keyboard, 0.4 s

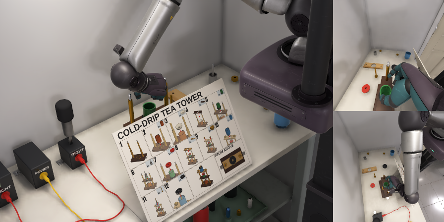R -100 934 1379, -22 85 47, 90 0 43, 34, tips 15 13 124, 15 81 126, 6 43 74, -10 40 66, -22 39 59. Base. Camera 1170, -3 59 81, 100 5 0

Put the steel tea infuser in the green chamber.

> d10 r34 w29 k3 q10 l2 x1
